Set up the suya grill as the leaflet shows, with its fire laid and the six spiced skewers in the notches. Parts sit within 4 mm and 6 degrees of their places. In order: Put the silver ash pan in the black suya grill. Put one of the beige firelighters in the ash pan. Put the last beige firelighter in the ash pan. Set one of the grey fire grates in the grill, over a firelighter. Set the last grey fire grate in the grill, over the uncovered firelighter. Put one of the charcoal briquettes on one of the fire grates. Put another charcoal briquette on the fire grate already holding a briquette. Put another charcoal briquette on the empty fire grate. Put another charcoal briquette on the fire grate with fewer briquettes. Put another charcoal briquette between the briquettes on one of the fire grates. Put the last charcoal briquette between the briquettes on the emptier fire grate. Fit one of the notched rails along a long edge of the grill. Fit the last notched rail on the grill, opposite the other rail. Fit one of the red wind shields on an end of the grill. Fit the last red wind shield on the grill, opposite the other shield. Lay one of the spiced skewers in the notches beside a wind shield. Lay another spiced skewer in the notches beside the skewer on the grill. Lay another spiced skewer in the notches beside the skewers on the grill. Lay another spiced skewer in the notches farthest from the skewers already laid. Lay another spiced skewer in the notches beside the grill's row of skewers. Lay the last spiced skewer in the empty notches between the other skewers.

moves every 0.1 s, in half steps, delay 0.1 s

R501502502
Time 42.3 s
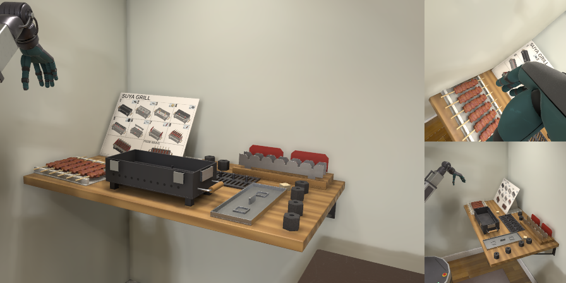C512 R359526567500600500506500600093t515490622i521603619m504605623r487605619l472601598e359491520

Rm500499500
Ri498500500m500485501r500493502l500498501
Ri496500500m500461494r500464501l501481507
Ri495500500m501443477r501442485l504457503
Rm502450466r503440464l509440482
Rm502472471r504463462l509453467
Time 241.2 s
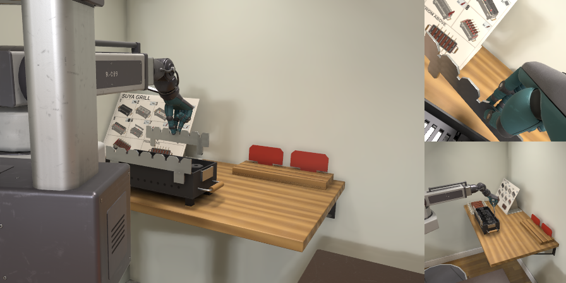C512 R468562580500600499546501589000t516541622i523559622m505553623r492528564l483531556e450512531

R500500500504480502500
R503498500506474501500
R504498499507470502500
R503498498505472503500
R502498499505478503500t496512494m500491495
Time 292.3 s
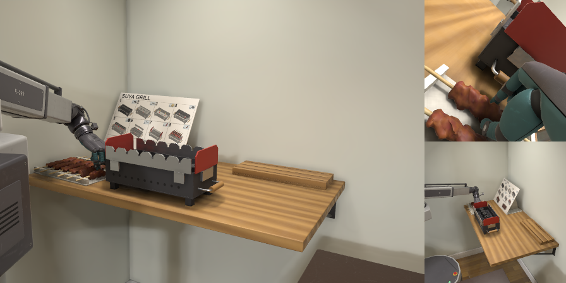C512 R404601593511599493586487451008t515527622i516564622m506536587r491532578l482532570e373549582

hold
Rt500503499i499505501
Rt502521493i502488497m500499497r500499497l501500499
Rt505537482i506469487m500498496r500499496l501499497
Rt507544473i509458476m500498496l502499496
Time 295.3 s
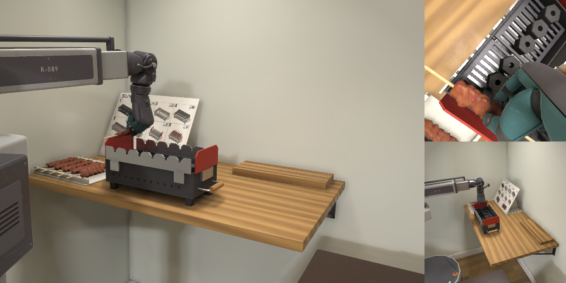C512 R433563574437571532563570468000t516535621i516560622m507532570r492529565l483531556e431508544

R502518499
R500506500
hold
Rt502542472i510458475
hold
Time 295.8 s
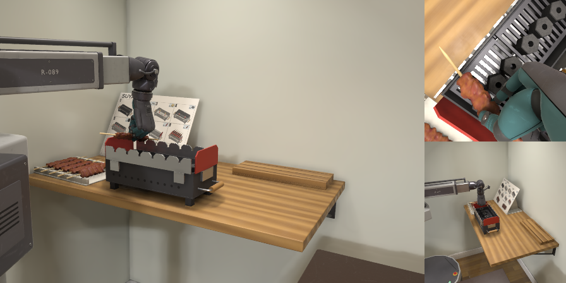C512 R434566574437571532563571468000t523535621i516559622m507532570r492529565l483531556e433512543

R500502500503494498500
R502504499508486494500
R502504499512478493500t501542472
R502502499515476493500
R502502499513478495500
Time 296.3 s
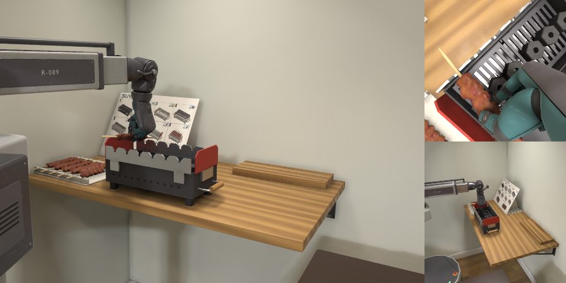C512 R434567574436571529569570481000t522535621i516559622m507532570r492529565l483531556e432512541

R500504500511484494500t500542472
R500504503508492497500
R500502500i510457474
R500502500
hold
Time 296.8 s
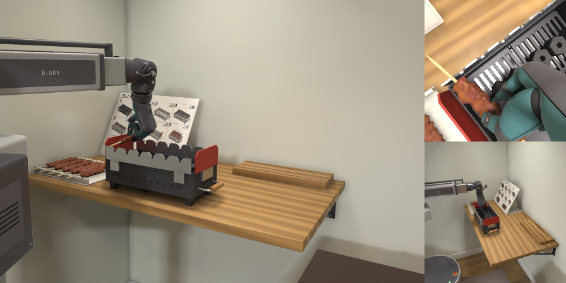C512 R434567573436571527573568493000t517535621i516560622m507532570r492529565l483531556e431513538

R500502500498502501500
R500502500497508502500
R498502501494518505500
R498502501492522506500
R497502500494520505500
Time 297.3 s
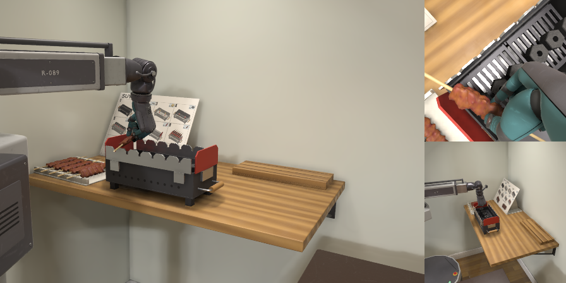C512 R434567574436571531570570484000t513536621i516560622m507532570r492529565l483531556e431513538

R497502500495512504500
hold
hold
hold
R501502502496506501500t511540474i510455473
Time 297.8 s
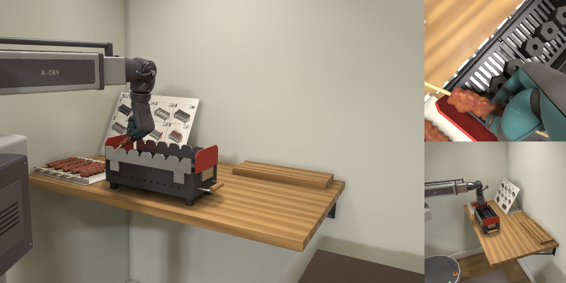C512 R433567574437570534567571477000t511536620i516560622m507532570r492529565l483531556e431512539

R501502502492514503500
R501502502489522506500
R501502502488526507500
R501502502491522507500
R501502502492516506500
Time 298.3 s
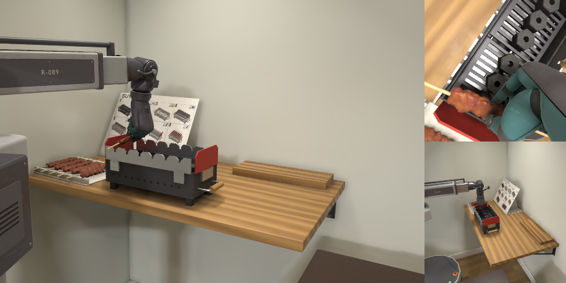C512 R434567574440570539558571460000t512536621i516560622m507532570r492529565l483531556e432512542

R501502502495508504500t512540473
hold
hold
R502512499502498499500
R502524499503496498500
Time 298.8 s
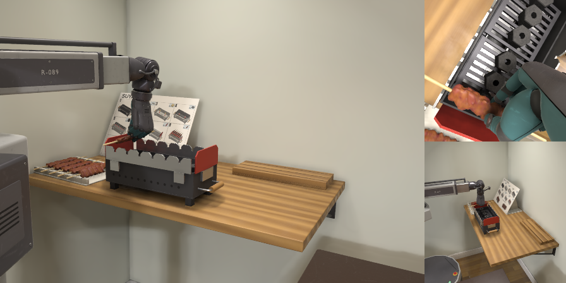C512 R434567574441570540555571456000t514535621i516560622m507532570r492529565l483531556e433512543

R502530499
R502530499
R500526500
R500520500
R500514500
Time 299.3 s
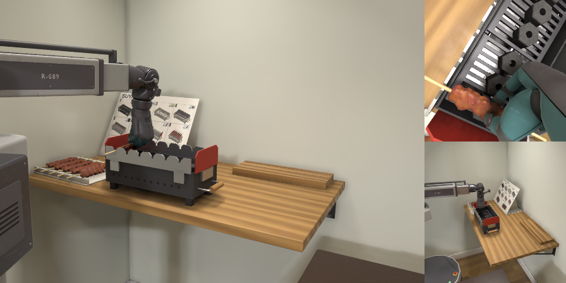C512 R434574574441570540556571458000t513535621i516560622m507532570r492529565l483531556e432517542

hold
hold
hold
Rt506523490i504476491r500500499
Rt500499500i500499500r500500501l500500501
Ri500501500r499500500l500500499
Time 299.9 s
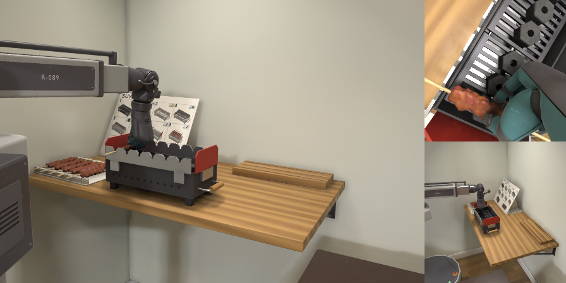C512 R434575574441570540556571457000t514535621i516560622m507532570r492529565l483531556e432519542

Ri500501500r500500499l500500499
Rt500501499r500500499l501500500
Ri500501500l500500501
Rt500499499i500502500
Rt501498499i500503499
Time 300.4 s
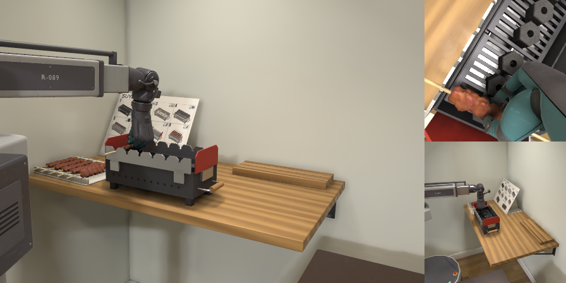C512 R434575574441570540556571457001t513532621i516563622m507532570r492529565l483531556e432518542

hold
Rt501499501i500502500m500500503r500500503l500500502
R501500502499496496500t501497501i500503501m500501507r500501506l500500508
R501496502496488488500i499503501l500500510
R501496502493482485500t501498501m499503510l500500505
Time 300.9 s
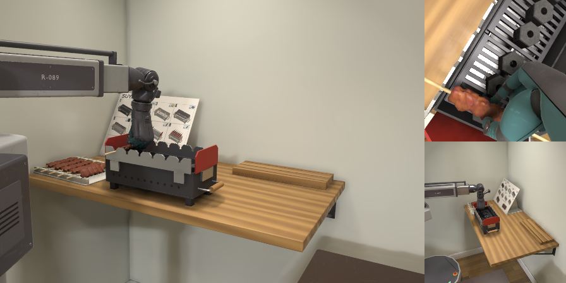C512 R434574574441571539557570458005t514529621i516567622m507532573r492529568l483531559e432518542

R500496503492480483500i499500500m499502506r500501503l500500505
R500494503490484477500i500498500m500502505r500501503l500500505
R501492502486492473500t500501500m500501503r500501503
R498490501484498470500t500504500i500499500m500501505r499501504l500502504
R495486504484500467500t500505500i500496500
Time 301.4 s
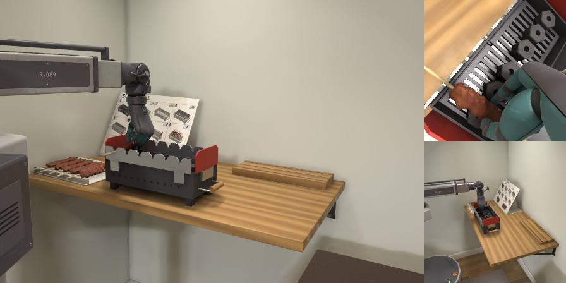C512 R435572573452584524575554462009t515527622i515567623m506535583r492531575l482531568e425515547

R491486505484500467500i500496499
R488488507484500467500t500501500i500498500m500501500r500500499l501500500
R485490510483500468500i500501500m500501500r500500499l501500501
R480496510483502468500t500501500i500501500
R480502510484502467500t500501500
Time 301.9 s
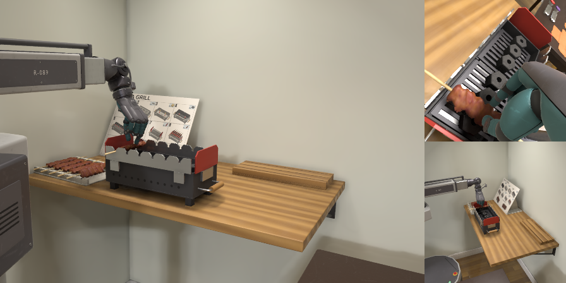C512 R434569574481598509587522456003t515532622i515564622m506536586r491531578l482532570e409514555

R483506508484500467500m500499499l501500500
R488506507487500474500r500499498l501500499
R495506504494500489500m500499498
Rr500499498
Rr500500498l501500499
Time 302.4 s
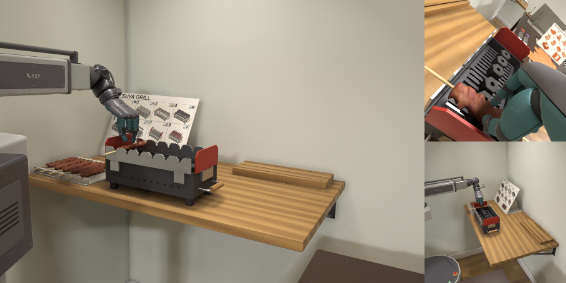C512 R431569576505600498589495454002t515533622i516564622m506536585r491531577l482532569e396519562

hold
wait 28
R500508500
R502512499498500501500
R503510498
R503508498
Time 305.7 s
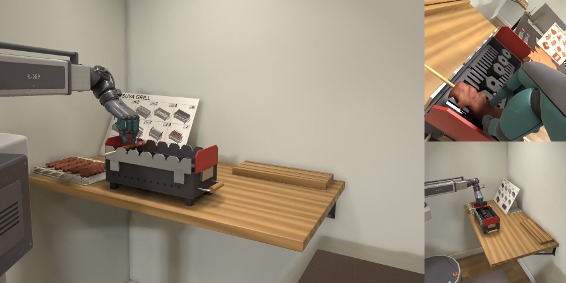C512 R431570575504600498589495455002t515533622i516564622m506536585r491531576l482531568e397520562

R504508499
R504508499
R504508499
R502508499
R502506499
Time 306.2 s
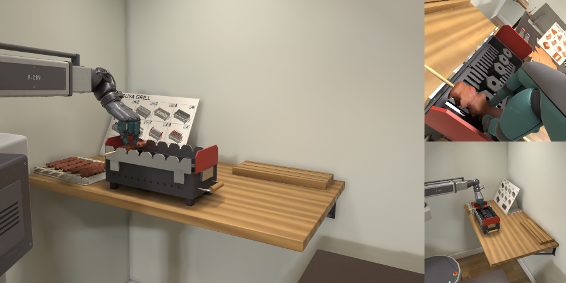C512 R432571575504600497589495455002t515533622i516564622m506536585r491531576l482531568e398521561

R500506500
R501502502
hold
hold
R500504500
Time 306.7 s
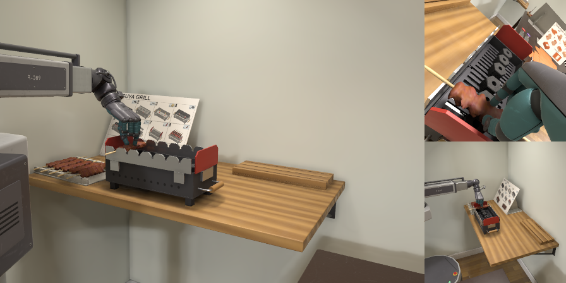C512 R432572575504600497589495455002t515532622i516564622m506536585r491531576l482531568e398521561

hold
hold
R500496500
R500490500
R495486504
R492486506
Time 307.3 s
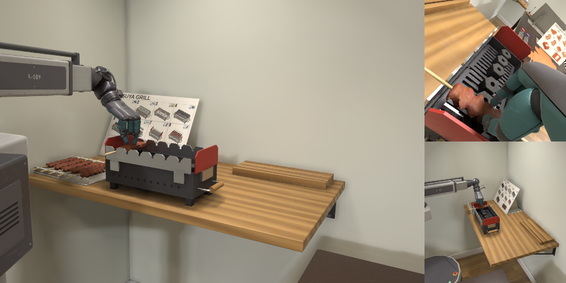C512 R432570575504600497589495455002t515533622i516564622m506536585r491531576l482531568e398520561

R494492505
hold
hold
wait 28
R500490500t500505498i500496499
R497474502t501511496i501489498m500499499r500500498
